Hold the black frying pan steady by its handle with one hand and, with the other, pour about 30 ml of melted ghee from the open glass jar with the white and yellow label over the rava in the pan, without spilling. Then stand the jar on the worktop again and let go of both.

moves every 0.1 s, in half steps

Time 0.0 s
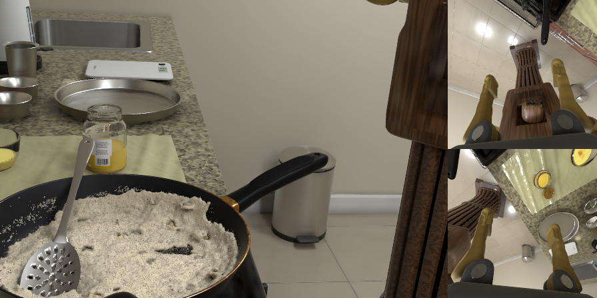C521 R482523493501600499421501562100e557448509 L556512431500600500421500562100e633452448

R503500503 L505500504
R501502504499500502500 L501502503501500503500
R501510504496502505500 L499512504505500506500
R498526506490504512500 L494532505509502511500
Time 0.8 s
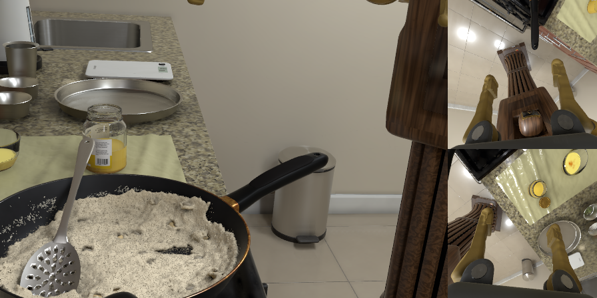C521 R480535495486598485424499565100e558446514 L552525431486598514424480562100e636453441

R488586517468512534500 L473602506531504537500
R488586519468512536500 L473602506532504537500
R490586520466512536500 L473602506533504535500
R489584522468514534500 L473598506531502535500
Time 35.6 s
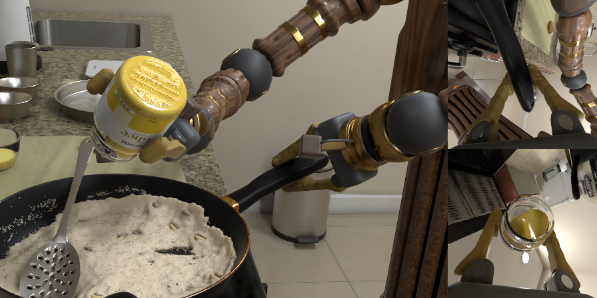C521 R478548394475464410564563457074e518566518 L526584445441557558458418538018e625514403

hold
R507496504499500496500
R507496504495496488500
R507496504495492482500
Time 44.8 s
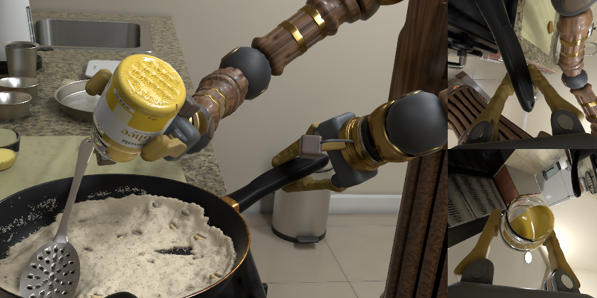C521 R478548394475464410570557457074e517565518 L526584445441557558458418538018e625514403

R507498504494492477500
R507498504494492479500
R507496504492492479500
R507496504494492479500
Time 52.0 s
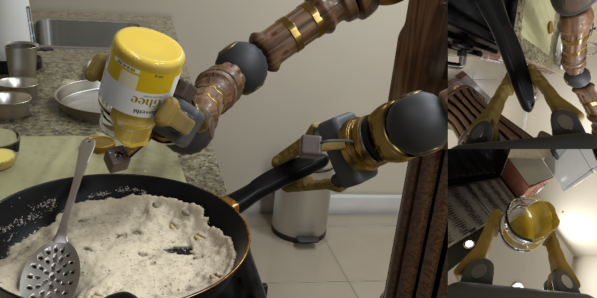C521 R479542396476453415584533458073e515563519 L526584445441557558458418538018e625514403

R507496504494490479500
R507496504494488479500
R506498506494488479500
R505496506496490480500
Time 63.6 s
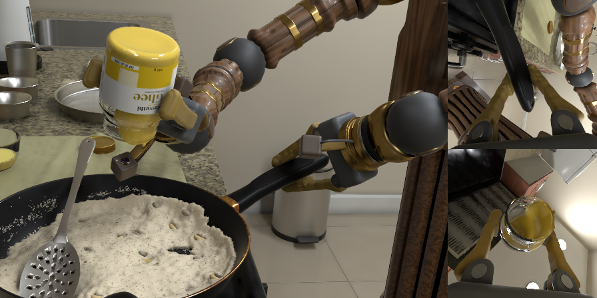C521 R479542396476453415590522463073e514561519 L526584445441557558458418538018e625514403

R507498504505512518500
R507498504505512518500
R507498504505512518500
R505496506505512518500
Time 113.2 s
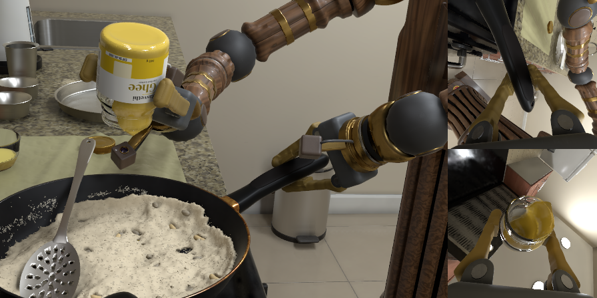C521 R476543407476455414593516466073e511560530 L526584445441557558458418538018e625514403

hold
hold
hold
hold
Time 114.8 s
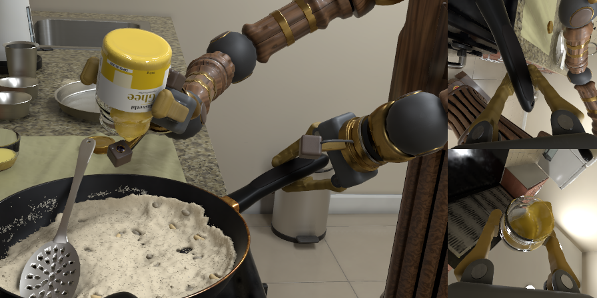C521 R476545406477460411589527464073e511561531 L526584445441557558458418538018e625514403

R510524495530512530500
R512524495532512531500
R512524495532512531500
R513524493530512530500
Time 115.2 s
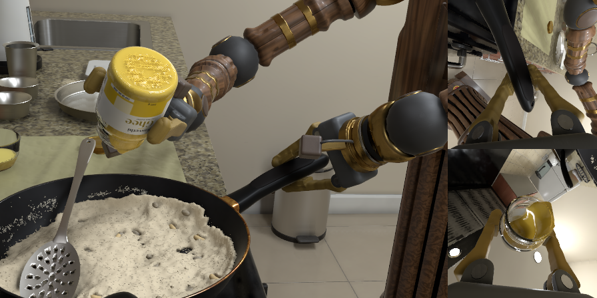C521 R476550404476473407579550465073e512563532 L526584445441557558458418538018e625514403

R515522492530512530500
R517522493530510532500
R519522493530508532500
R518522497530504532500
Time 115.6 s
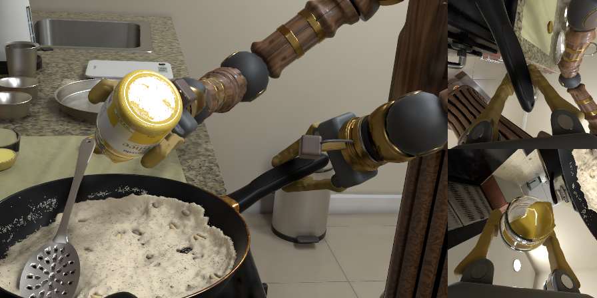C521 R477555403475485404566570472073e517570530 L526584445441557558458418538018e625514403

R516520501532502531500e492484479
R515520505534502532500e484476483
R515518507534502532500
R515520507534502532500
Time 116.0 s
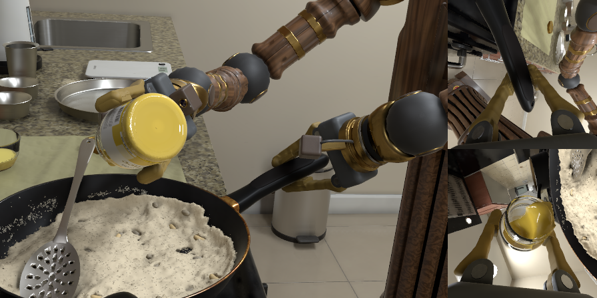C521 R478559403475499403551585486073e518570530 L526584445441557558458418538018e625514403

R515520507534500532500e475462486
R515522507532500531500e469454484
R513520506530498530500
R510516507525500522500
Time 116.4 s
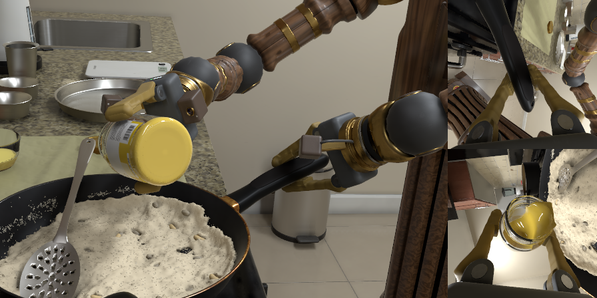C521 R479563403474513404535594503073e514566532 L526584445441557558458418538018e625514403

R508510507518500516500e477462478
R509504505510500509500e484472476
Re489478474
R505500504502498501500
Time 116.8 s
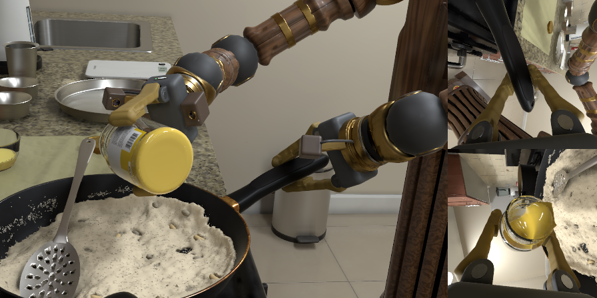C521 R479564404473517405529595509073e512563533 L526584445441557558458418538018e625514403

hold
hold
R508498502
hold
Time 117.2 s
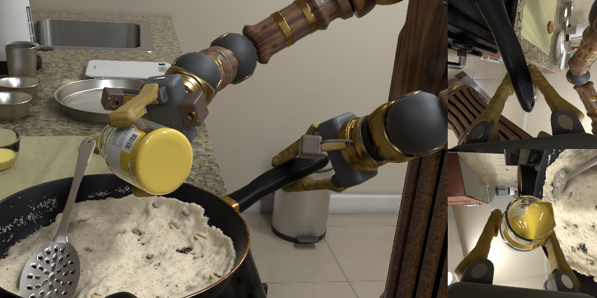C521 R479564404473517405529595509073e511562533 L526584445441557558458418538018e625514403

hold
hold
hold
hold
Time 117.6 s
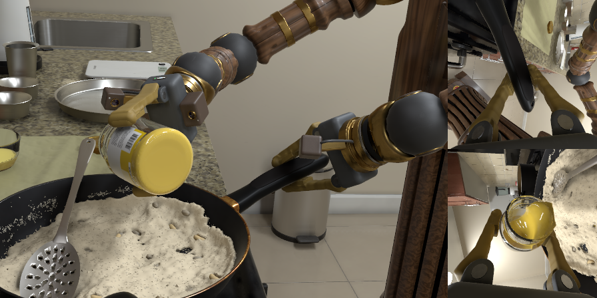C521 R479564404473517405529595509073e512562532 L526584445441557558458418538018e625514403

hold
hold
hold
hold
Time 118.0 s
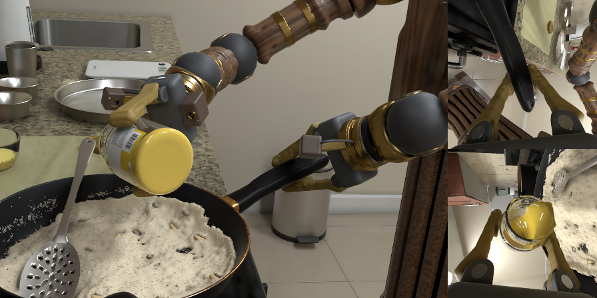C521 R479564404473517405529595509073e512562532 L526584445441557558458418538018e625514403

hold
hold
hold
hold
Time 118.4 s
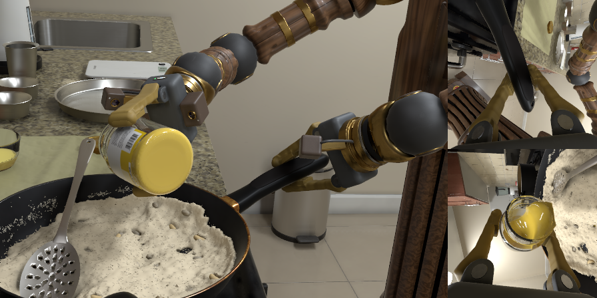C521 R479564404473517405529595509073e512562532 L526584445441557558458418538018e625514403

hold
R509494505503500503500
R508492507506498506500
R512484510515496511500e472448481
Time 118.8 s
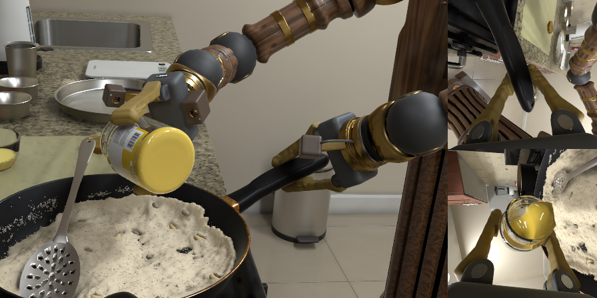C521 R479563404473519406527596511073e511561533 L526584445441557558458418538018e625514403

R512478514522494515500
R514472517528492519500
R513470519531490522500
R513470519531490522500
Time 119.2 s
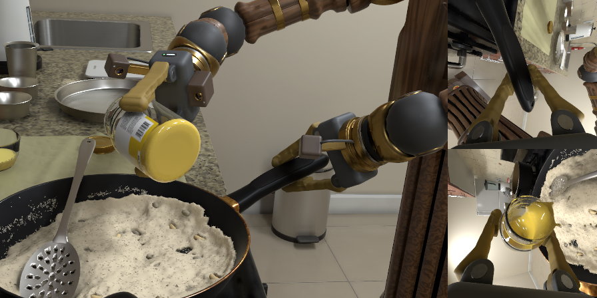C521 R481559406474530408515595527073e505551534 L526584445441557558458418538018e625514403

R512472516529490522500
R512478514524492516500
R509484511517494512500
R508490509
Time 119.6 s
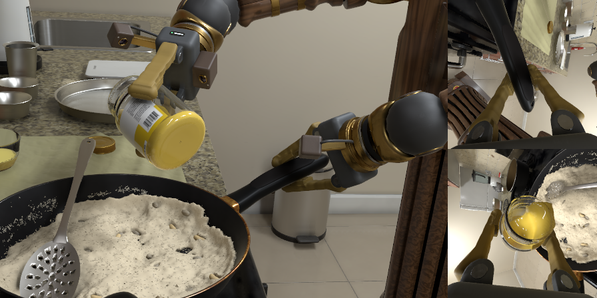C521 R482556408475540412505591540073e502541535 L526584445441557558458418538018e625514403

hold
hold
hold
hold
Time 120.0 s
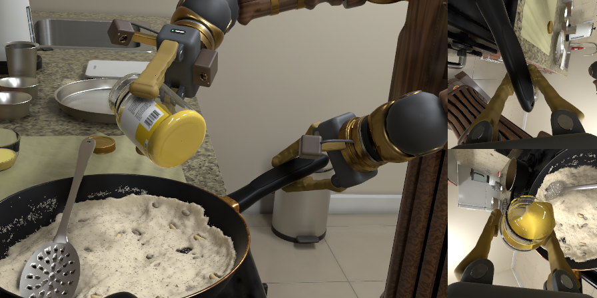C521 R482555408475541412504591541073e502540535 L526584445441557558458418538018e625514403

hold
hold
hold
hold
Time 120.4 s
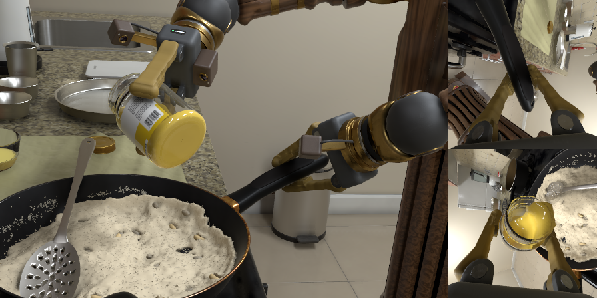C521 R482556408475541412504591541073e502540535 L526584445441557558458418538018e625514403

hold
hold
hold
hold
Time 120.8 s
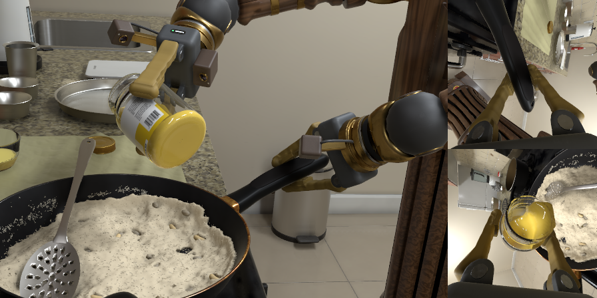C521 R482556408475541412504591541073e502540535 L526584445441557558458418538018e625514403

hold
hold
hold
hold
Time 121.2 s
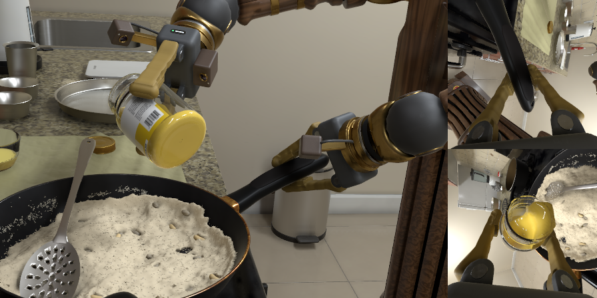C521 R482556408475541412504591541073e502540535 L526584445441557558458418538018e625514403

hold
hold
R504498501497502497500
R503496499490502493500
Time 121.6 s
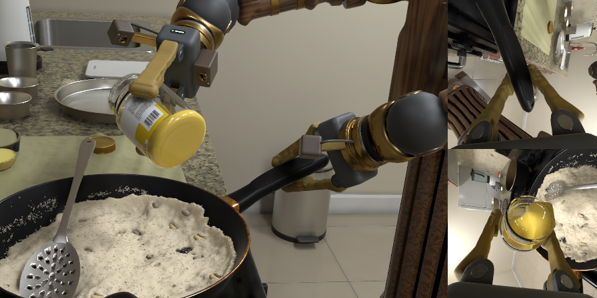C521 R482556408475540412505591540073e502541535 L526584445441557558458418538018e625514403

R502496494482504484500
R501496490474506477500e516538469
R500498485467508473500e521552465
R499498483463510470500
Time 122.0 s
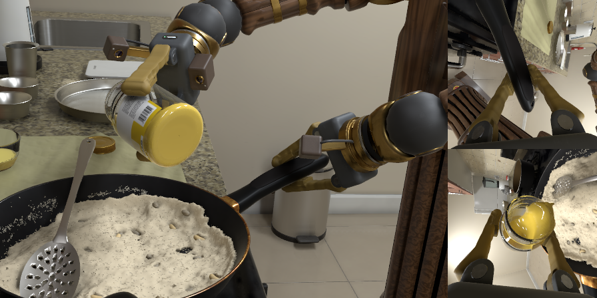C521 R481555405476530407518595526073e503546534 L526584445441557558458418538018e625514403

R498496485461510469500e524550462
R498496485462510467500e527546460
R498494485461510469500e528544456
R500496485462508467500e533546454
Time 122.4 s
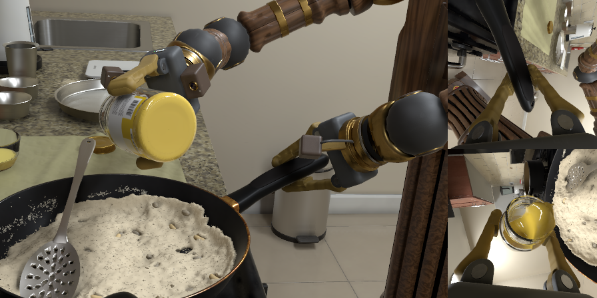C521 R479555402475513404537593503073e508555532 L526584445441557558458418538018e625514403

R502492488462504467500
R504490493463500465500
R505484497464496466500
R506482500465494464500
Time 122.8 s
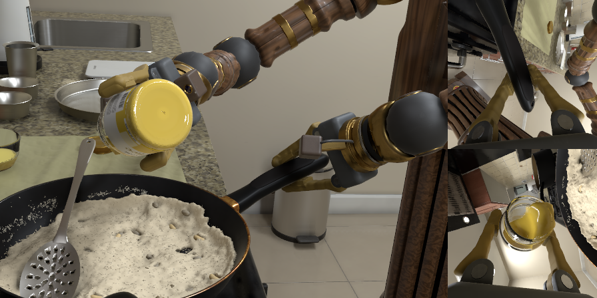C521 R479553400476498403554583485073e513563529 L526584445441557558458418538018e625514403

R508478502465492464500
R510480503466490462500
R510478503465490464500
R507478504467490465500
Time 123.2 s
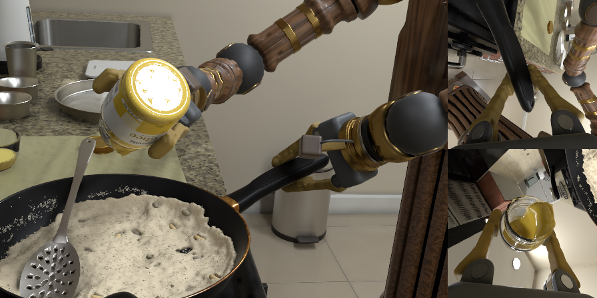C521 R479550400479483404571565473073e515565528 L526584445441557558458418538018e625514403

R507478504467490465500
R506478506466490462500
R507476504466490462500
R507478504465490464500e498484458
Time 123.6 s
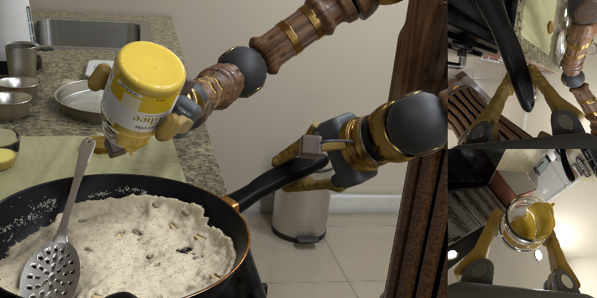C521 R479547400479469407584543467073e516567527 L526584445441557558458418538018e625514403

R505478504467490465500e495478456
R503478505468492467500e492472458
R502480507474496475500e494474458
R504484508481500488500e498478460
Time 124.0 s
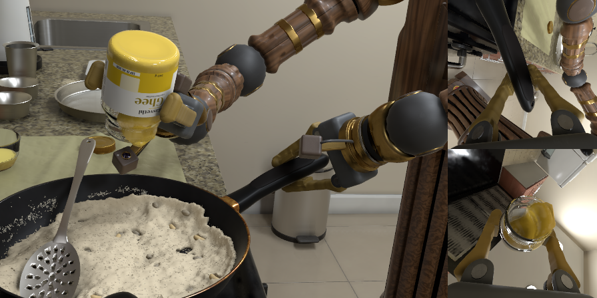C521 R478544400477457413591522465073e515565524 L526584445441557558458418538018e625514403

R505488506492508506500e497478463
R505494504500512521500e498478466
R505496504508516530500
R507496504509518532500e497480470
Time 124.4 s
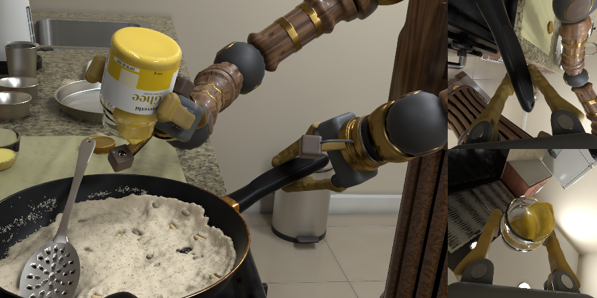C521 R478543401476454414586532459073e515564523 L526584445441557558458418538018e625514403

R507496504510520535500e496480472
R507496504509518532500
R505498504507514525500
hold
